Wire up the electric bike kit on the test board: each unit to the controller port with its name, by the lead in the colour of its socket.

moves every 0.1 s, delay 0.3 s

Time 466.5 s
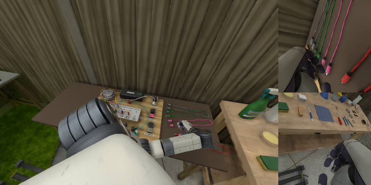C544 R636589173500600500585500552006t518532606i518562608m507544574r490540566l478539559e563573106 L571675337452586517467500406010t518471606i518435608m506456575r490460566l479461560e504634292 E558543

L502521501506498517500e528485516
L502522502505498516500e531482513
L501521502504498514500e531482508
L501517501503499509500e524486503
L500515500e516491501
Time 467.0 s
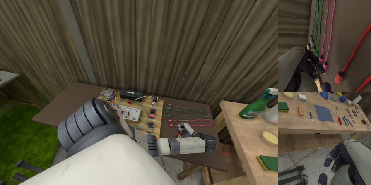C544 R636589173500600500585500552006t518532606i518562608m507544574r490540566l478539559e563573106 L571682338435573522468500405010t518471606i518435608m506456575r490460566l479461560e512630296 E558543

L499512498500500501500e507495501
L499510497e504497501
hold
hold
L499503499
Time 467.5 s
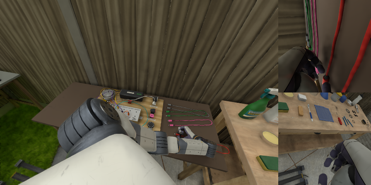C544 R636589173500600500585500552006t518532606i518562608m507544574r490540566l478539559e563573106 L571689338427564523469500405010t517471606i518435608m506456575r490460566l479461560e522624298 E558543

Li500501501
Lt501501501
hold
Lt501496500i501505500
hold
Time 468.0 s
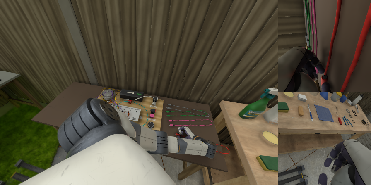C544 R636589173500600500585500552006t518532606i518562608m507544574r490540566l478539559e563573106 L571689338428565524469500405010t517470606i518435608m506456575r490460566l479461560e523624298 E558543

Li501505500
Lt500498500i500505500
Li500505500
Lt500502501i501505500
Lt500504501i501506500
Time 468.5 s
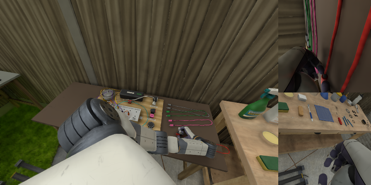C544 R636589173500600500585500552006t518532606i518562608m507544574r490540566l478539559e563573106 L571689338428565524469500405006t517467606i518437608m506456575r490460566l479461560e523624298 E558543

Lt500503500
Li501506500
Li501506500
Li501506499
Li501506499
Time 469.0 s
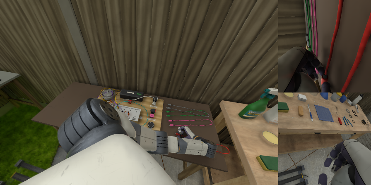C544 R636589173500600500585500552006t518532606i518562608m507544574r490540566l478539559e563573106 L572689338428565524469501405006t517469606i518441608m506456574r490460566l479461560e523624298 E558543

Lt501495498i501506496m500500499
Lt502483492i503516489m500500497r500500498l500500498
Lt504474484i506523481r500500497
Lt504472481i506526478m500500497r500500497l501500497
L499503499t504472480i507528477m500500497r500500497
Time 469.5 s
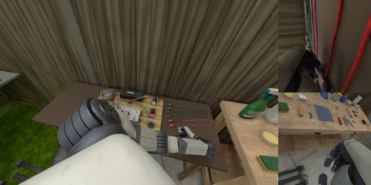C544 R636589173500600500585500552006t518532606i518562608m507544574r490540566l478539559e563573106 L571689338428565524469500405003t517468606i519444608m506456574r490460566l479461559e523624298 E558543

L499499499i507528476m500500497r500500497l501499498
L499495500m500500497r500500497l500500498e496501507
L499489500t504473479i507529475m500500497r500500497l500500498e494501510
L500483501t503476482i506526478m500500497l500500498e494501510
L500481499t502480486i505523483m500500497r500499497l500499498
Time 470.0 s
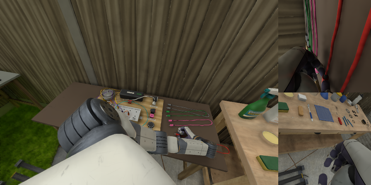C544 R636589173500600500585500552006t518532606i518562608m507544574r490540566l478539559e563573106 L571689337428565523469500405001t518466607i518443609m506456569r490460561l479460555e522624298 E558543

L499484500t501484489i504520486m500500497l500499498
L499491500t500487491i503517489m500500497r500499497l500499498
Lm500499498l500499498
Lr499499499
hold
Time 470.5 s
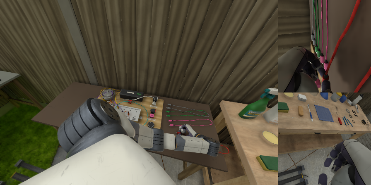C544 R636589173500600500585500552006t518532606i518562608m507544574r490540566l478539559e563573106 L571681337428565523469500405001t518466607i519443609m506456564r490459557l479459552e519625302 E558543

L500498500
L498486501497502496500r500498500
L494471503494504493500
L488456507491505489500
L484447509489506487500t502484490i503519487
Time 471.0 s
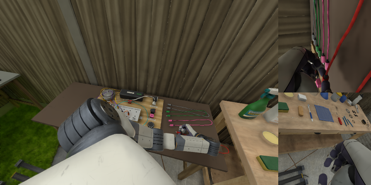C544 R636589173500600500585500552006t518532606i518562608m507544574r490540566l478539559e563573106 L571681337428565523469499405002t517466607i519443609m506455562r490458556l478459551e519625302 E558543

L479448512488506485500t502481488i504521484
L474455514488507485500t503479485i505524481e455502525
L468467518487507485500t504476483i506526479e450501522
L463475521487507485500t504474480i507527476e445500518
L458484524487506485500t504472478i507528474e439499513
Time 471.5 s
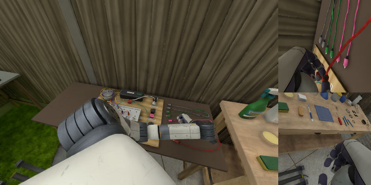C544 R636589173500600500585500552006t518532606i518562608m507544574r490540566l478539559e563573106 L564659341445582517459491409002t517466607i519443609m506455562r490457556l478459550e501629313 E558543

L455489525488506484500
L453493526488506484500
L451495527488506485500
L451497528487506485500
L451498529487506484500
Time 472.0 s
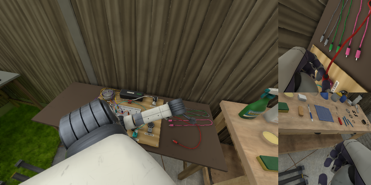C544 R636589173500600500585500552006t518532606i518562608m507544574r490540566l478539559e563573105 L546650352470595502446485417002t518466607i519443609m506455562r490457556l478459550e473629321 E558543

L451500529488507484500
L449502529488507484500
L449505529488506484500
L449507529487506484500e476491486
L450508529488506484500e486494492
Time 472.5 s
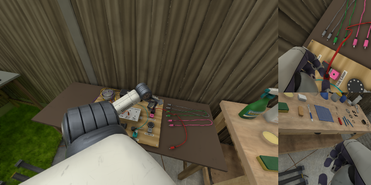C544 R636589173500600500585500552006t518532606i518562608m507544574r490540566l478539559e563573106 L523649365495598483432484428001t518465607i518443609m506455562r490457556l478459550e442622318 E558543

L451509529488506484500e493495500
L452512527488506484500e499495509
L455516526488507485500
L462523522488507485500
L469528518489507486500
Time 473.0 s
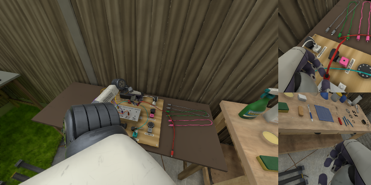C544 R636589173500600500585500552006t518532606i518562608m507544574r490540566l478539559e563573106 L498653379518591462422490438001t518465607i518443609m506455562r490457556l478459550e430617313 E558543

L478529513491505488500
L486524508493504492500t503474479
L493514504496502496500
Lt504471477i508530473
Lt503474481i507528478l500499500
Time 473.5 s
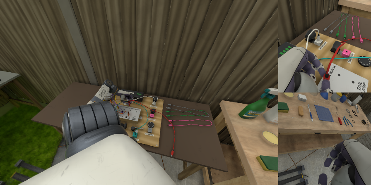C544 R636589173500600500585500552006t518532606i518562608m507544574r490540566l478539559e563573105 L483664387533576444415499448001t518465607i518443609m506455562r490457556l478459550e436615323 E558543

Lt503478485i506525482m500499498r500499498l500499499
Lt502481488i505522485
Lt501485491i504519488
Lt501484490m500500501r499500500
hold
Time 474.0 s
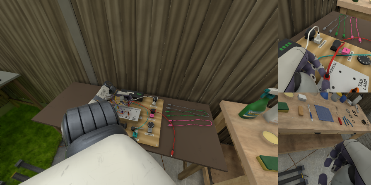C544 R636589173500600500585500552006t518532606i518562608m507544574r490540566l478539559e563573106 L482666388534574442414500449001t518465607i518444610m506454561r490456555l478458550e439614328 E558543

hold
L501500499503499503500m500501501r500500501l500500501
L503499498507498507500
L504499497511497510500
L505499497514496512500
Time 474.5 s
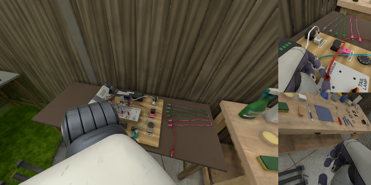C544 R636589173500600500585500552006t518532606i518562608m507544574r490540566l478539559e563573106 L482666388534574442414500449002t518466608i519445610m506454562r489456555l478458549e439614327 E558543

L506499496515496513500
L507499496515496514500
L507500497514495514500
L507501497514495514500
L506500497515496514500
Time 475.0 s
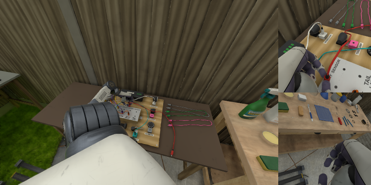C544 R636589173500600500585500552006t518532606i518562608m507544574r490540566l478539559e563573106 L484666387521590461418495444002t518466608i519445610m506455562r490456555l477458550e432616318 E558543

L506500496515496514500
L507501496515496513500
L507501496515496513500
L507502496515496514500
L507502497515495515500
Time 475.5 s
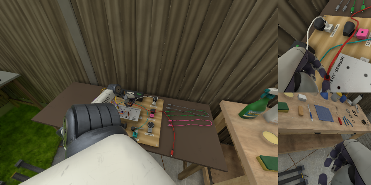C544 R636589173500600500585500552006t518532606i518562608m507544574r490540566l478539559e563573106 L486667386500599486424491436002t518466608i519445610m506455562r490456555l477458550e427616310 E558543

L508502496515495514500
L508502496515496514500
L508503496515496514500
L508504496515496515500
L508504496515496514500
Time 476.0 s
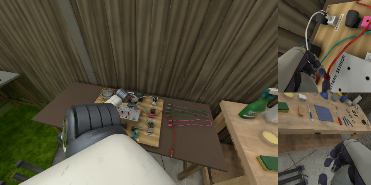C544 R636589173500600500585500552006t518532606i518562608m507544574r490540566l478539559e563573106 L489667385477597510431491428002t518466608i519445610m506455562r490456555l477458550e428620303 E558543

L508503497515496514500
L508504497515495514500
L507504497515495514500
L507505497514496513500t502481489i504519486
L506505497512497512500t502483490i504518488
